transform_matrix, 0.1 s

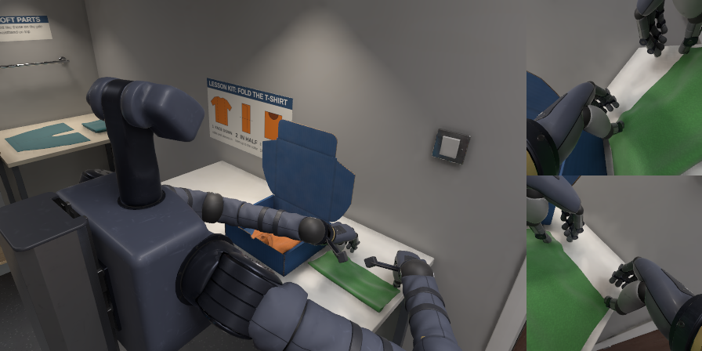R 626 -293 849, 29 16 -94, 89 31 33, 27, tips 15 26 124, 21 68 125, 4 68 125, -13 69 122, -27 70 110. L 626 -127 850, 36 7 -93, -90 30 -33, 28, tips 15 -25 124, 21 -68 125, 4 -68 125, -13 -69 121, -28 -71 109. Base. Camera -213 -516 1549, 67 59 -44, 67 -75 1
right matrix: -0.348 0.892 0.287 0.626 0.936 0.313 0.162 -0.293 0.055 0.325 -0.944 0.849; gripper: 0.027; thumb: 0.015 0.026 0.124; index: 0.021 0.068 0.125; middle: 0.004 0.068 0.125; ring: -0.013 0.069 0.122; little: -0.027 0.070 0.110
left matrix: -0.256 -0.895 0.365 0.626 -0.951 0.301 0.073 -0.127 -0.175 -0.328 -0.928 0.850; gripper: 0.028; thumb: 0.015 -0.025 0.124; index: 0.021 -0.068 0.125; middle: 0.004 -0.068 0.125; ring: -0.013 -0.069 0.121; little: -0.028 -0.071 0.109
base: 0.000 0.000 0.000

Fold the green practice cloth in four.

right matrix: -0.350 0.881 0.320 0.630 0.936 0.310 0.170 -0.294 0.051 0.359 -0.932 0.854; thumb: 0.015 0.025 0.124; little: -0.027 0.071 0.110
left matrix: -0.250 -0.883 0.397 0.631 -0.952 0.298 0.065 -0.130 -0.176 -0.362 -0.916 0.854; thumb: 0.015 -0.026 0.124; ring: -0.013 -0.068 0.121
